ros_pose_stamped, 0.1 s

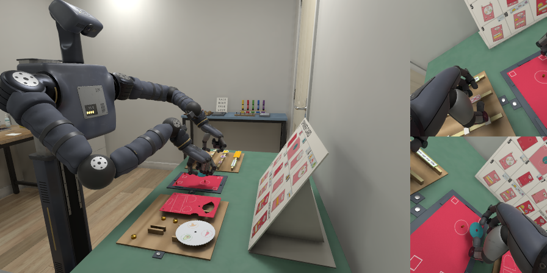R 512 80 37, 0 0 -100, 99 16 0, 16, tips 18 26 106, 17 69 107, 7 45 62, -10 43 56, -22 42 51. L 506 270 72, 1 -17 -99, -100 -7 0, 17, tips 17 -25 106, 17 -69 108, 6 -43 74, -10 -40 66, -21 -39 60. Camera 798 -727 412, -31 92 -24, 95 31 -2
right_pose: {position: {x: 0.5122, y: 0.0801, z: 0.0368}, orientation: {x: -0.646, y: -0.763, z: 0.002, w: 0.001}}
right_gripper: {position: 0.0163}
right_thumb: {thumb_x: 0.0177, thumb_y: 0.0258, thumb_z: 0.1064}
right_index: {index_x: 0.0173, index_y: 0.0691, index_z: 0.1075}
right_middle: {middle_x: 0.0065, middle_y: 0.0451, middle_z: 0.0624}
right_ring: {ring_x: -0.0100, ring_y: 0.0433, ring_z: 0.0555}
right_little: {little_x: -0.0221, little_y: 0.0419, little_z: 0.0510}
left_pose: {position: {x: 0.5061, y: 0.2696, z: 0.0716}, orientation: {x: 0.727, y: -0.681, z: 0.063, w: 0.058}}
left_gripper: {position: 0.0169}
left_thumb: {thumb_x: 0.0166, thumb_y: -0.0245, thumb_z: 0.1063}
left_index: {index_x: 0.0169, index_y: -0.0694, index_z: 0.1080}
left_middle: {middle_x: 0.0061, middle_y: -0.0435, middle_z: 0.0742}
left_ring: {ring_x: -0.0099, ring_y: -0.0401, ring_z: 0.0664}
left_little: {little_x: -0.0213, little_y: -0.0392, little_z: 0.0597}

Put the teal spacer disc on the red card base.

right_pose: {position: {x: 0.5151, y: 0.1046, z: 0.0236}, orientation: {x: -0.676, y: -0.737, z: -0.002, w: -0.001}}
right_gripper: {position: 0.0011}
right_thumb: {thumb_x: 0.0188, thumb_y: 0.0364, thumb_z: 0.1023}
right_index: {index_x: 0.0190, index_y: 0.0590, index_z: 0.1032}
right_middle: {middle_x: 0.0066, middle_y: 0.0452, middle_z: 0.0624}
right_ring: {ring_x: -0.0101, ring_y: 0.0435, ring_z: 0.0552}
right_little: {little_x: -0.0213, little_y: 0.0411, little_z: 0.0509}
left_pose: {position: {x: 0.5059, y: 0.2691, z: 0.0719}, orientation: {x: 0.727, y: -0.681, z: 0.063, w: 0.058}}
left_gripper: {position: 0.0168}
left_thumb: {thumb_x: 0.0166, thumb_y: -0.0244, thumb_z: 0.1063}
left_index: {index_x: 0.0164, index_y: -0.0694, index_z: 0.1078}
left_middle: {middle_x: 0.0062, middle_y: -0.0428, middle_z: 0.0743}
left_ring: {ring_x: -0.0103, ring_y: -0.0405, ring_z: 0.0660}
left_little: {little_x: -0.0211, little_y: -0.0392, little_z: 0.0598}
